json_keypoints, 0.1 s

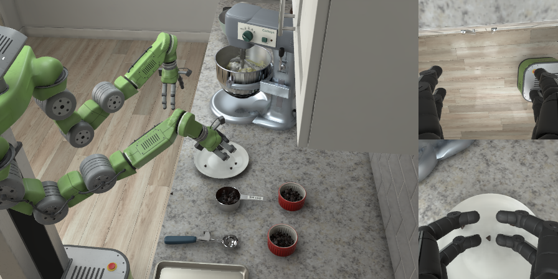R 680 215 54, 55 38 -74, 56 -83 0, 20, tips 18 -18 131, 18 18 130, -18 18 131, -18 -18 131. L 417 550 32, 3 1 -100, -9 -100 -2, 126, tips 18 74 147, 18 -74 147, -18 -74 147, -18 74 147. Camera 793 -962 1136, -11 74 -66, 99 12 -3
{"right": {"points": [613.7, 169.7, 143.8, 668.7, 231.2, 54.5, 691.1, 198.4, 54.5], "thumb": [18.5, -17.9, 130.8], "index": [18.4, 17.9, 130.3], "middle": [-18.4, 17.8, 130.5], "ring": [-18.4, -17.9, 130.6]}, "left": {"points": [413.4, 548.8, 151.7, 410.2, 477.7, 30.6, 423.3, 623.2, 33.0], "thumb": [18.4, 74.0, 146.6], "index": [18.4, -74.1, 146.5], "middle": [-18.4, -74.1, 146.5], "ring": [-18.4, 74.1, 146.5]}}

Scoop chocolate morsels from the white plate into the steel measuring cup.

{"right": {"points": [614.1, 169.8, 133.8, 669.3, 231.1, 44.5, 691.5, 198.3, 44.5], "thumb": [18.5, -17.8, 130.8], "index": [18.4, 17.5, 130.4], "middle": [-18.4, 18.3, 130.3], "ring": [-18.4, -18.3, 130.4]}, "left": {"points": [413.6, 548.6, 151.8, 410.4, 477.6, 30.6, 423.4, 623.0, 33.1]}}
